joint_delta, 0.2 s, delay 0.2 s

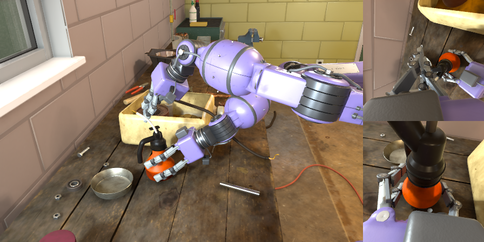R joints 116 26 -92 59 -143 45 -93, 877 127 42, 84 16 -52, 13 -99 -10, 95. L joints 128 47 -85 49 88 -60 -24, 905 110 223, 63 -9 -77, -68 -55 -49, 0. Torso joints 412. Camera 566 923 622, 24 -86 -45, -97 -25 -3

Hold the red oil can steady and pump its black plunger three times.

R503496501489508496492492 L500500500500500500500501
